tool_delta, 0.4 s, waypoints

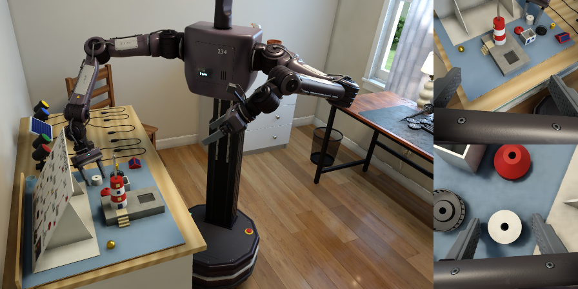R -449 848 1155, 38 87 -30, -62 0 -78, 63. L 5 514 971, -77 64 10, 17 4 98, 110. Base. Camera 879, 3 50 87, 100 -5 0

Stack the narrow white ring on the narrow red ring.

R499500502500501500460 L500501500500500500500 B500500500
